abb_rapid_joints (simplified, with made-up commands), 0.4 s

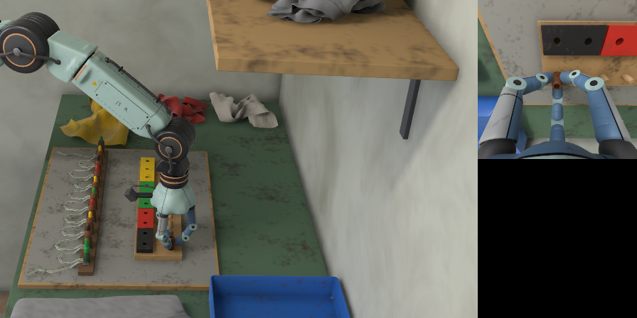R joints 17 62 57 2 56 -78, 626 -197 853, 1 0 -100, 51 86 0, 13, tips 0 -15 146, 13 6 146, -12 7 146. Torso joints 306. Base. Camera 556 -1575 1861, 13 86 -50, 99 -10 8
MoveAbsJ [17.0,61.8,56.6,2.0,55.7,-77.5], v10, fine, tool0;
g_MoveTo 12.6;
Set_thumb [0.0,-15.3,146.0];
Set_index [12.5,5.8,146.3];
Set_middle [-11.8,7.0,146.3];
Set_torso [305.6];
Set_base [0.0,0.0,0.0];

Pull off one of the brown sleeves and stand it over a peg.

g_MoveTo 18.2;
Set_thumb [0.0,-18.3,146.0];
Set_index [15.5,6.9,146.3];
Set_middle [-13.8,9.0,146.3];
